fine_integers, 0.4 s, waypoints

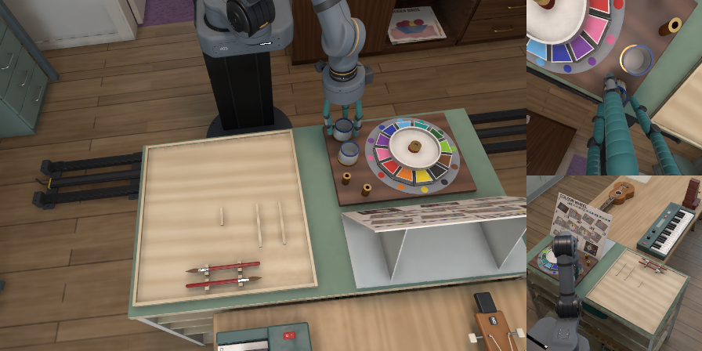R 460 292 64, 3 12 -99, 95 -31 -1, 65. Base. Camera 1062 66 880, -50 -1 -87, 9 99 -7
45963,29200,6420,-24761,-17934,-1522,6513,0,0,0

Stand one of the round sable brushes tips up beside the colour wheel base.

46542,28604,8215,-24883,-17778,-1534,6516,0,-6,0
